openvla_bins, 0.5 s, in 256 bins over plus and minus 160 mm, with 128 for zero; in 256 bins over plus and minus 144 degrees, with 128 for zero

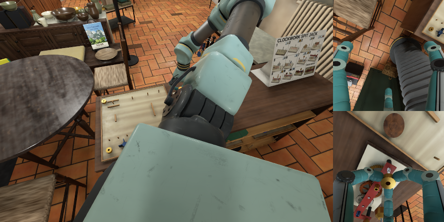R 79 -115 753, 0 60 80, -37 -74 56, 21, tips 0 -19 132, 16 8 132, -15 9 131. L -458 149 234, 0 60 80, 32 -76 57, 142, tips 0 82 147, 71 -41 147, -71 -41 147. Base. Head -71 53. Camera 653, 0 -60 -80

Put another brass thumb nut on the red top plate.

129 128 130 128 127 127 10 128 126 129 131 129 130 125 129 130 128 128 128 128 128 128 255 128 128 128 128 128 128 128 128 128 128 128 128 128 128
